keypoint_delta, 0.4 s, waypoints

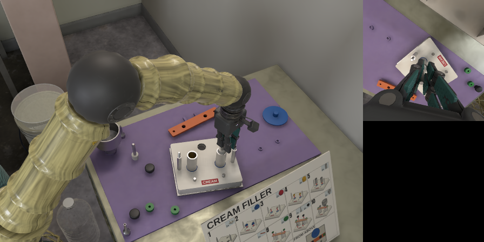R 141 962 706, 0 100 0, -72 0 -69, 10. Base. Camera 1132, 0 77 64, 100 0 0

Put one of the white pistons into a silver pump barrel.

R500529500494500493508500506 B500500500
